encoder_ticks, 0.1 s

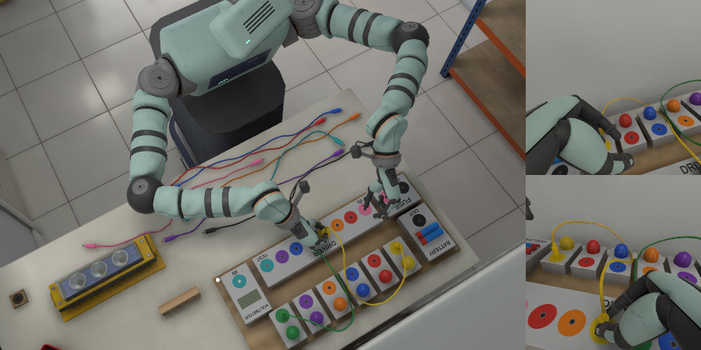R joints 102 57 -64 94 90 -66 109, 675 -44 900, 0 63 -77, 98 -17 -14, 1, tips 13 29 104, 14 47 105, 6 38 53. L joints 122 58 -77 84 99 -66 99, 706 60 997, 11 -53 -84, -99 -17 -2, 10, tips 12 -23 104, 13 -55 105, 6 -36 62. Torso joints 85. Base. Camera 945 -352 2180, -34 18 -92, 50 87 -1
3212,2699,1321,3121,3071,1292,3289,1,13,29,104,14,47,105,6,38,53,3434,2712,1177,3009,3178,1292,3175,10,12,-23,104,13,-55,105,6,-36,62,85,0,0,2048

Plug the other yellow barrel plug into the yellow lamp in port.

3213,2700,1322,3121,3072,1292,3288,0,13,34,102,14,45,103,5,38,56,3463,2713,1164,3015,3204,1227,3159,11,12,-24,104,13,-55,105,6,-36,61,85,0,0,2048
